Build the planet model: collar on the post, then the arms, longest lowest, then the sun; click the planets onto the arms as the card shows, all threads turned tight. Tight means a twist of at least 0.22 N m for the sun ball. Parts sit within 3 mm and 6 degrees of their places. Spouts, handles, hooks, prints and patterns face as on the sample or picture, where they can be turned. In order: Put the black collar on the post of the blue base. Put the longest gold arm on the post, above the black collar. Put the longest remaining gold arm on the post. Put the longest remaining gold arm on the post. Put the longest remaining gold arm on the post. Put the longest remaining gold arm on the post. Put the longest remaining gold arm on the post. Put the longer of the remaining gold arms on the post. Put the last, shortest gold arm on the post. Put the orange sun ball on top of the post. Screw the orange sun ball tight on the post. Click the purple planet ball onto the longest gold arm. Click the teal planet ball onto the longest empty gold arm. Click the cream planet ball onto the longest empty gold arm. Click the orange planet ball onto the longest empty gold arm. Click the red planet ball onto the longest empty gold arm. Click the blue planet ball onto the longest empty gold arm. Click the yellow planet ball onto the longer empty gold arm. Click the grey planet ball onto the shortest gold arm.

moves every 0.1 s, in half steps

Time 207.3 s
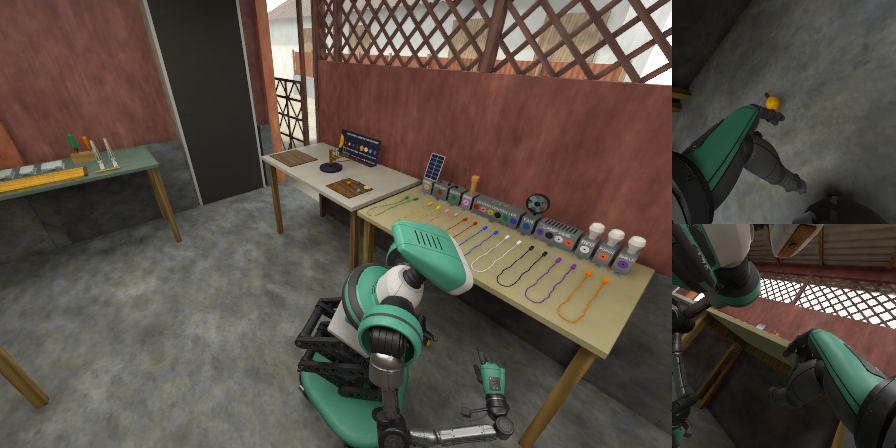C532 R626746413511540591503409540036t515511624i515582625m506543575r490540566l479539559e541761361 L614874518468593483426465443096t515512623i524394624m507393625r490460566l479461560e553758528

L498500499499510502500
L497500500497520503500
L494500501498528506500
L492502501498534506500
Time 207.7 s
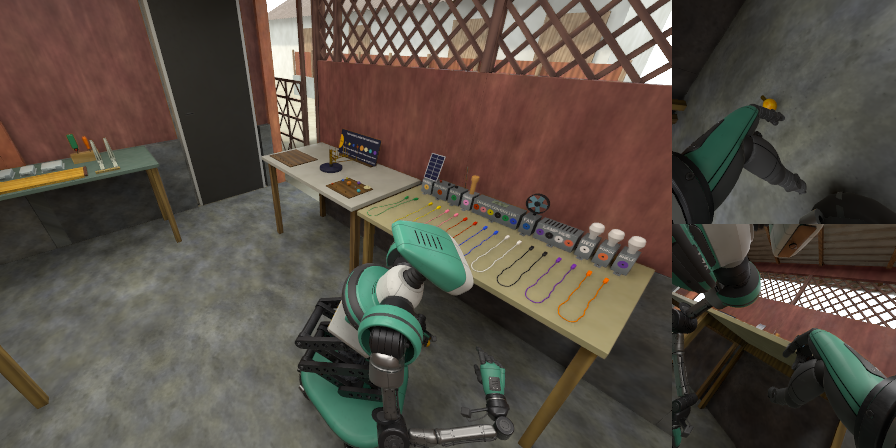C532 R626746413511540591503409540036t515511624i515582625m506543575r490540566l479539559e541761361 L613874518464592486421462452096t515512623i524394624m507393625r490460566l479461560e555757531

L493502499498538506500
L492502501497538507500
L493502499497538507500
L490502500497538507500
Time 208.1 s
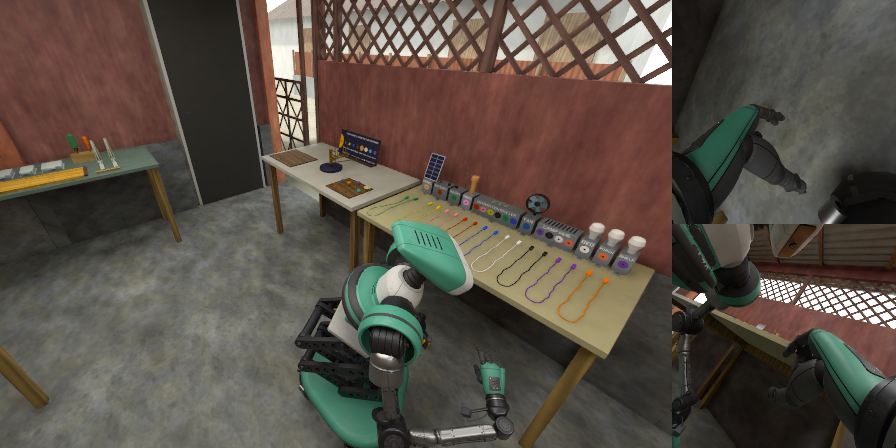C532 R626746413511540591503409540036t515511624i515582625m506543575r490540566l479539559e541761361 L611875519458590495413458476096t515512623i524394624m507393625r490460566l479461560e560755538

L491502498497538507500
L492502501497538507500
L493502502498540506500
L491502505498540506500
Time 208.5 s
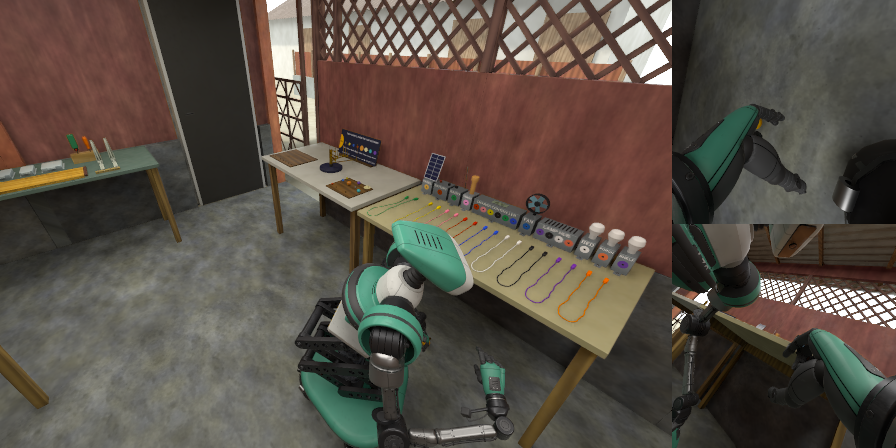C532 R626746413511540591503409540036t515511624i515582625m506543575r490540566l479539559e541761361 L609875519453588506412453502096t515512623i524394624m507393625r490460566l479461560e566753543

L491502511499538507500
L490504515499538507500
L490504518501538506500
L490504518502538507500
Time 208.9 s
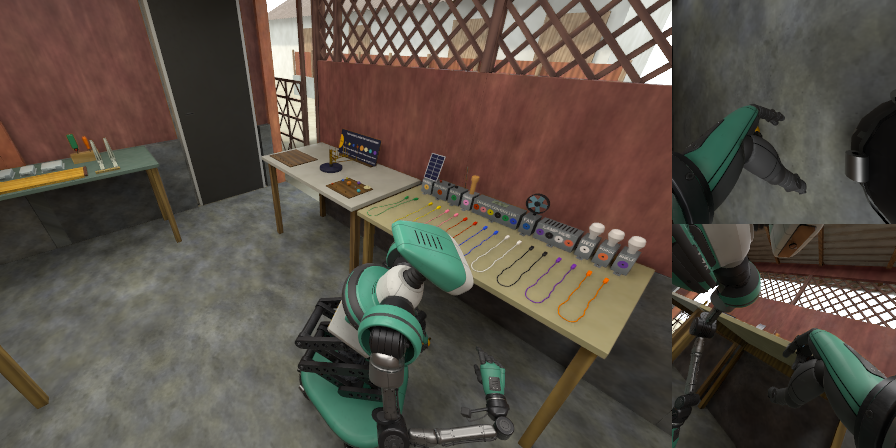C532 R626746413511540591503409540036t515511624i515582625m506543575r490540566l479539559e541761361 L607876522453586519418450526096t515512623i524394624m507393625r490460566l479461560e573750547

L489504520502538507500
L490502518502538507500
L489502517502540507500
L490504518502540507500
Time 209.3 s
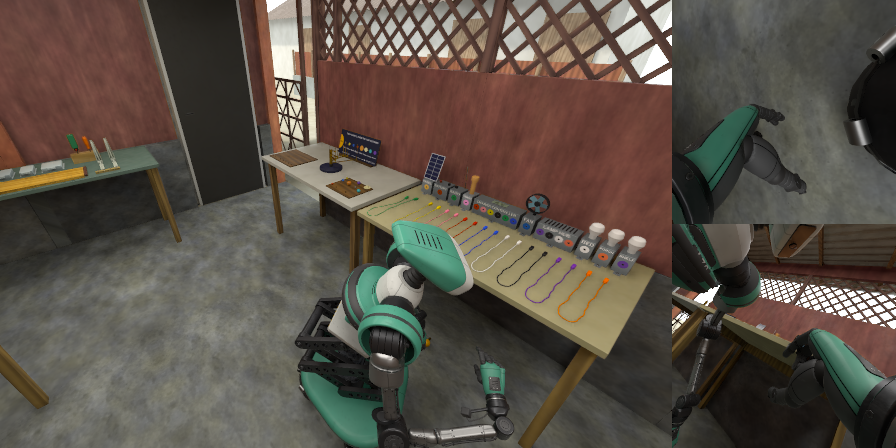C532 R626746413511540591503409540036t515511624i515582625m506543575r490540566l479539559e541761361 L605877526457584534431445547096t515512623i524394624m507393625r490460566l479461560e579748550

L491504521502538507500
L491504521503538505500
L497504523505538504500
L500504526505538504500
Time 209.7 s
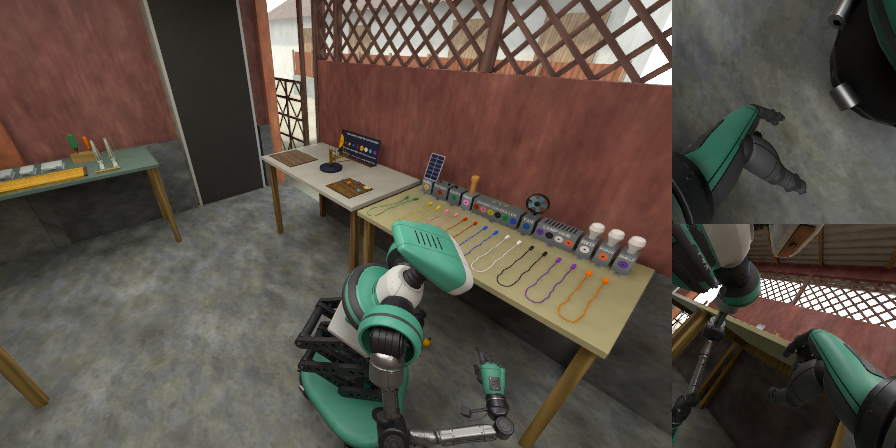C532 R626746413511540591503409540036t515511624i515582625m506543575r490540566l479539559e541761361 L604878531465581547448441562096t515512623i524394624m507393625r490460566l479461560e584748550

L506504528505538504500
L506506528505540504500
L504506527505540504500
L503504528506538502500
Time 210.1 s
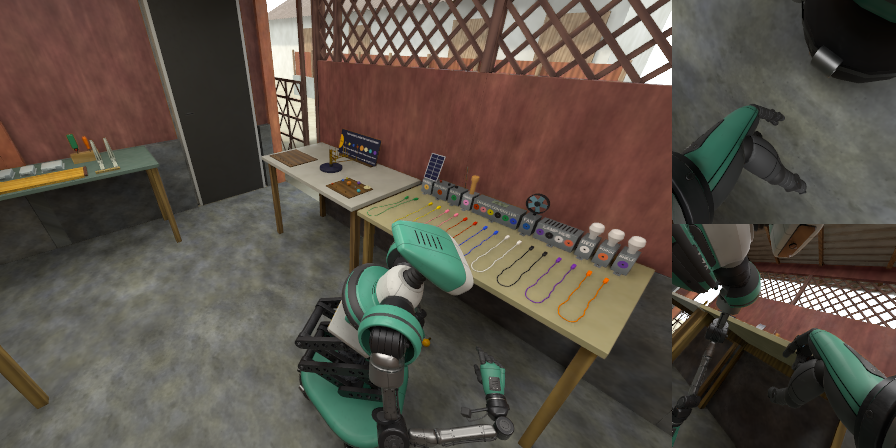C532 R626746413511540591503409540036t515511624i515582625m506543575r490540566l479539559e541761361 L606879537478579558469438572096t515512623i524394624m507393625r490460566l479461560e588747550

L504504529506538502500
L504504529506538502500
L507506529505538504500
L506506528506538502500
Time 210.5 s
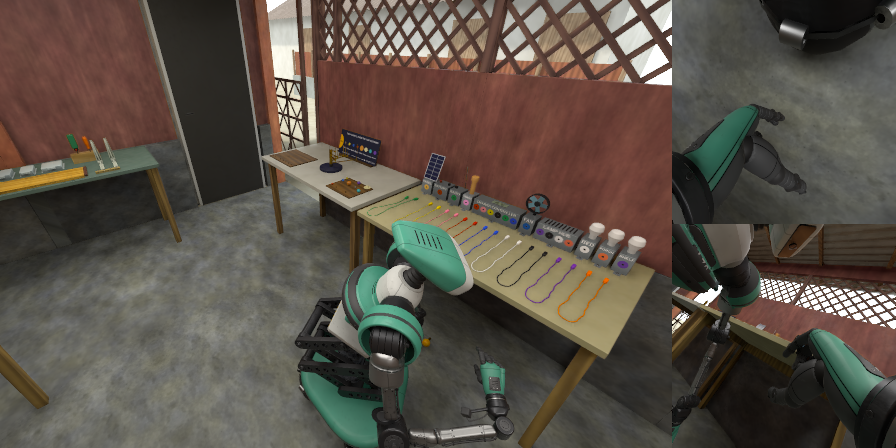C532 R626746413511540591503409540036t515511624i515582625m506543575r490540566l479539559e541761361 L607880544493576565491435575096t515512623i524394624m507393625r490460566l479461560e591747549

L511506524506540502500
L515506523506540499500
L522506520506538499500
L520506519507538498500
